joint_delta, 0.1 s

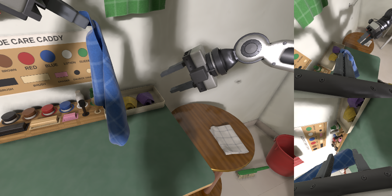R joints 100 67 -96 113 113 -39 -112, 487 -149 1046, 42 70 -57, -29 -49 -82, 50. L joints 80 27 -30 107 77 -95 -4, 469 62 1222, 50 -64 -59, -86 -42 -28, 2. Torso joints 381. Base. Head -10 37. Camera 126 -15 1269, 79 -14 -60, -17 -99 0

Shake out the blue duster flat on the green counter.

L489499512499506508519501 B500500500 E500500
